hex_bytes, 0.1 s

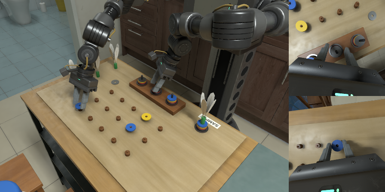R -260 602 673, -26 91 -33, -79 0 61, 36. L 45 576 761, -42 91 -5, -13 0 99, 50. Base. Camera 648, 0 64 77, 100 0 0

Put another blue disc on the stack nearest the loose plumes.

72579C745800800800B438B974C8558008008008C5800800800
